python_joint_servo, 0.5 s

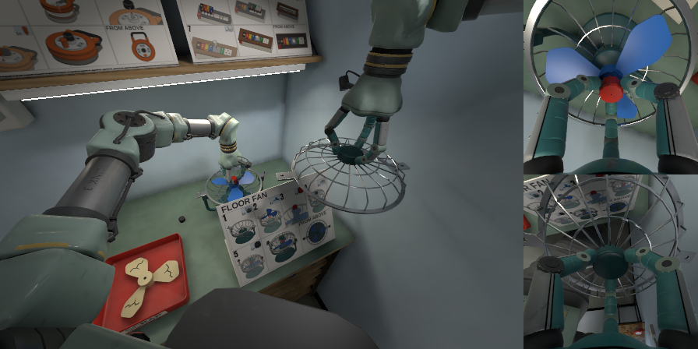R joints 136 21 -116 90 -81 104 -62, 466 -101 1330, 0 -1 -100, -6 -100 1, 41, tips 0 -28 146, 25 14 145, -25 14 145. L joints 98 29 -119 65 -97 85 -166, 619 260 1038, 0 0 -100, -99 -13 0, 30, tips 0 23 145, 20 -11 145, -20 -10 146. Torso joints 498. Base. Head 13 41. Camera 109 19 1541, 74 17 -66, 22 -98 0
right.servo_j([2.380, 0.369, -2.018, 1.577, -1.408, 1.821, -1.074])
right.gripper.move(0.041)
right.move_thumb(0.000, -0.028, 0.146)
right.move_index(0.025, 0.014, 0.145)
right.move_middle(-0.025, 0.014, 0.145)
left.servo_j([1.717, 0.509, -2.069, 1.128, -1.688, 1.480, -2.899])
left.gripper.move(0.030)
left.move_thumb(0.000, 0.023, 0.145)
left.move_index(0.020, -0.011, 0.145)
left.move_middle(-0.020, -0.010, 0.146)
torso.move(0.498)
base.move(0.000, 0.000, 0.000)
head.move(0.223, 0.711)

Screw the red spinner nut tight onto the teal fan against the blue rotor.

right.servo_j([2.382, 0.370, -2.017, 1.579, -1.407, 1.822, -1.073])
right.gripper.move(0.026)
right.move_thumb(-0.001, 0.000, 0.132)
right.move_index(-0.006, -0.004, 0.126)
right.move_middle(0.008, -0.007, 0.123)
left.servo_j([1.717, 0.511, -2.069, 1.133, -1.689, 1.478, -2.896])
left.gripper.move(0.043)
left.move_thumb(0.000, 0.029, 0.146)
left.move_index(0.025, -0.014, 0.146)
left.move_middle(-0.026, -0.014, 0.147)
head.move(0.221, 0.710)
